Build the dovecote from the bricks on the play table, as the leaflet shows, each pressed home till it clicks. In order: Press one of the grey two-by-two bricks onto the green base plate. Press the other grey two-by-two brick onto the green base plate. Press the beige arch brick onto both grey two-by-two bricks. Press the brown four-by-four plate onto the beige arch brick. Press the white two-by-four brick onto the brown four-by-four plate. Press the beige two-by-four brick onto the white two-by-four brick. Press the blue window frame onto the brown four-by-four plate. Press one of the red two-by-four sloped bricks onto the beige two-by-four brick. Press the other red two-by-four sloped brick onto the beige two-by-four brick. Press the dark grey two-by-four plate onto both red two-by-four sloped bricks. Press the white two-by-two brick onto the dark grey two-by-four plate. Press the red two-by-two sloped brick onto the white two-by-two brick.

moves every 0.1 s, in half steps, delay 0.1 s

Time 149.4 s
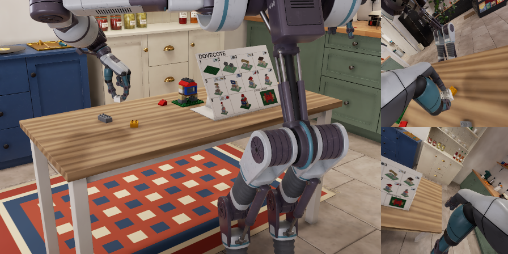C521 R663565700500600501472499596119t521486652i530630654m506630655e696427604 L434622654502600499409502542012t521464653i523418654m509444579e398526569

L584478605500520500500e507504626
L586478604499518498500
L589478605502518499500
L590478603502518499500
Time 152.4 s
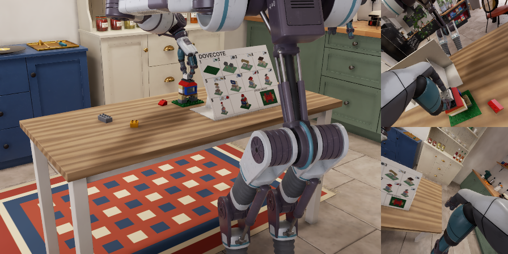C521 R663565700500600501472499596119t521486652i530630654m506630655e696427604 L498618725501600499435502576012t521464653i523418654m509444579e434535655

hold
hold
hold
L500498500e498490501
L500496500
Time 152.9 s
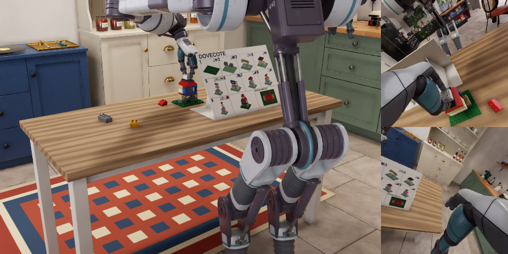C521 R663565700500600501472499596119t521486652i530630654m506630655e696427604 L498618725501600499435502576012t522464653i523418654m509444579e434534655

L502496499
L502498499501500502500
L502500499
L500502500
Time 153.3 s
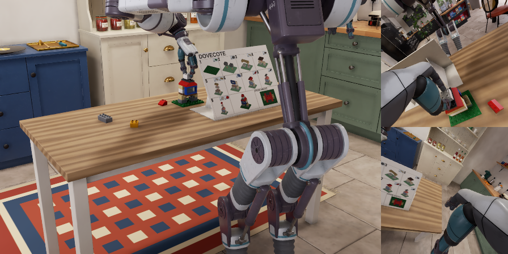C521 R663565700500600501472499596119t521486652i530630654m506630655e696427604 L498618725500600499435501576012t522464653i523418654m509444579e434533656

L500504500
L500504500
hold
L500502500
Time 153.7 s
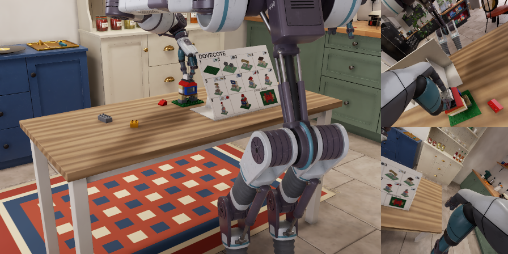C521 R663565700500600501472499596119t521486652i530630654m506630655e696427604 L498618725500600499435501576012t522464653i523418654m509444579e434534656

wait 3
L500500500
hold
L499500498
L499502498
L500506500
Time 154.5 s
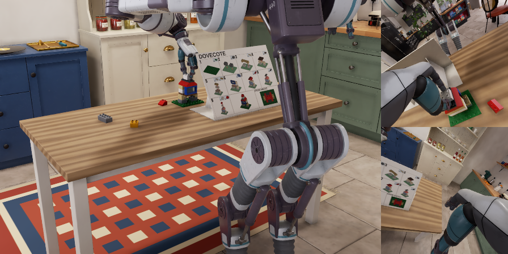C521 R663565700500600501472499596119t521486652i530630654m506630655e696427604 L498618725500600499435501576012t522464653i523418654m509444579e434534655

L499508503
L499512503
L498514501
L498518501
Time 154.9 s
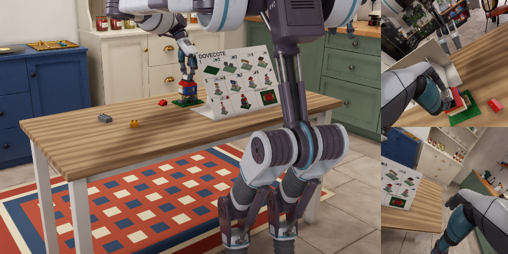C521 R663565700500600501472499596119t521486652i530630654m506630655e696427604 L498619725500600499435501576012t522463653i523418654m509444579e435534656

L498518501
hold
hold
hold
L500510500t503483496i503517496
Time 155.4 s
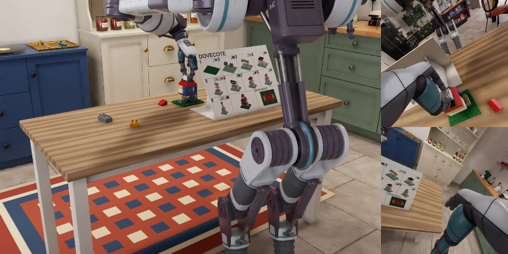C521 R663565700500600501472499596119t521486652i530630654m506630655e696427604 L498619725500600499435501576012t522463653i523418654m509444579e435535656

L500506500t501494499i501506499
L498504501t500501500i500499500
L498502501
L500500500
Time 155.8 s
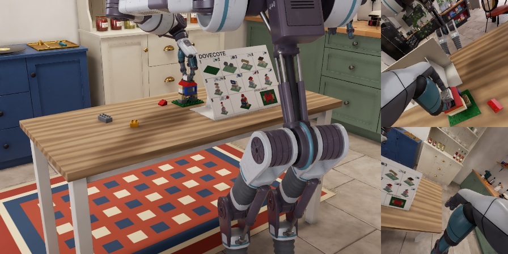C521 R663565700500600501472499596119t521486652i530630654m506630655e696427604 L498619725500600499435501576015t522465653i523416654m509444579e434535655

L501494502t500501500i499500500
L501478502t500503500i499498500
L498460501t500509500i499493500m500501504e495474498
L483440494500498500500t500512500i499489500m500501508e482464487
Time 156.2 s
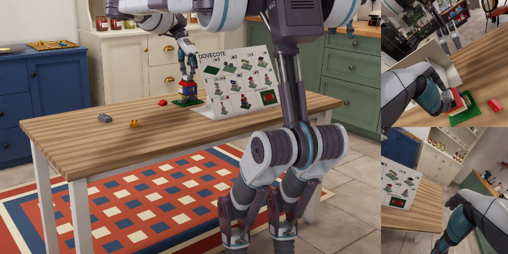C521 R663565700500600501472499596119t521486652i530630654m506630655e696427604 L498615725500600499435501576020t521469653i522413654m509445580e434533655

L461434487500494500500t500509500i499492500m500502509e468464471
L425468477499488498500i500497500m500500508e452484452
L399514470499484498500m500500506e448504441
L389556467497484499500e451522437
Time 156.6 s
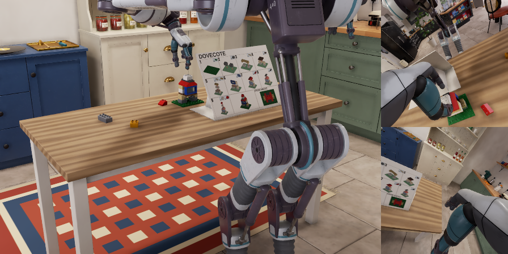C521 R663565700500600501472499596119t521486652i530630654m506630655e696427604 L485609721501600499430501571032t521478653i522406654m509446591e425529646

L400572472499484498500e461528446
L428588478e478538465
L455592487500494500500e494540485
L480588493e506538500
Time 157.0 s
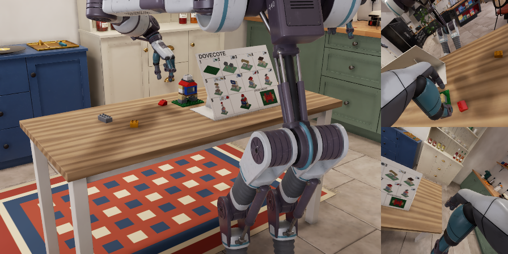C521 R662565700500600501472499596119t521486652i530630654m506630655e695427604 L470625716502600499424503565032t521478653i522406654m509446592e420536639

L492574496501498502500e510534505
L498552501501498502500e510524505
L500536500e508516505
L500520500
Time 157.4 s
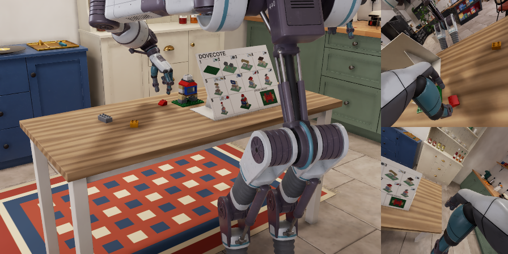C521 R663565700500600501472499596119t521486652i530630654m506630655e696427604 L469637716502600498423502564032t521478653i522406654m509446592e422541640

hold
hold
hold
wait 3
L501512497500502500500t500497500i500503500
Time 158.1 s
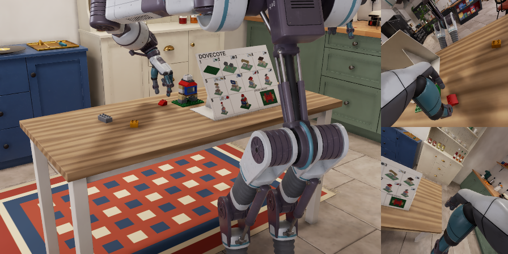C521 R663565700500600501472499596119t521486652i530630654m506630655e696427604 L469638716502600499423502564032t521478653i522406654m509446592e423541640

L501526497500504500500t500495500i500504500
L501538497i500504500
L502540499t500498500i500502500
L500536500t500491499i501509499m500500498
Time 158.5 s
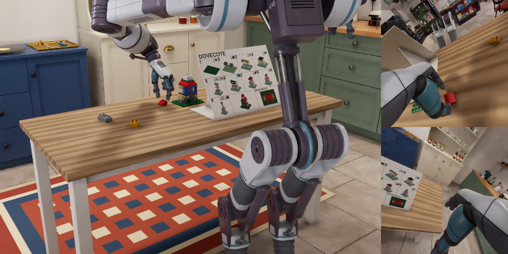C521 R663565700500600501472499596119t521486652i530630654m506630655e696427604 L469644716502600499425502566026t522474653i522410654m509446592e424545641

L499526498t500499500i500501500m500500501
L500512500t500494499i501507499m500500499
Lt500504501i500497501m500499501
hold
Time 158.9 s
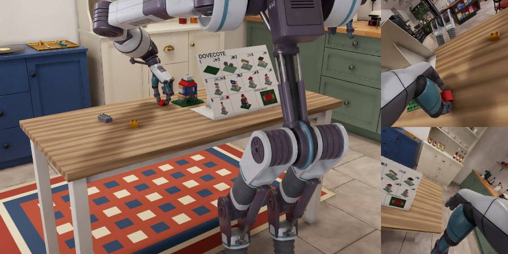C521 R663565700500600501472499596119t521486652i530630654m506630655e696427604 L469648716502600499425502566021t522471653i523414654m509446592e425547641

Li499496501
hold
Lt500495500i500504500
Lt500493500i501506500
L500502500i501506500
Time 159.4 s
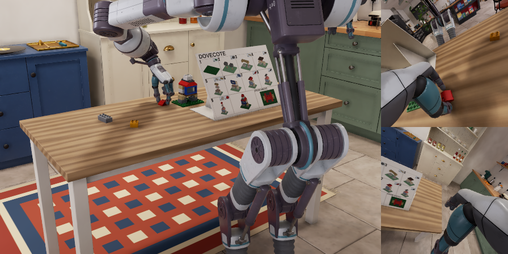C521 R663565700500600501472499596119t521486652i530630654m506630655e696427604 L469648716502600499425502566021t522471653i522413655m509445592e425547641

Lt500495500i501506500
L500502500t500496500i500503500
L500500500t500492498i501509498m500500499
L500490500t501484495i502517495m500501496e496488501
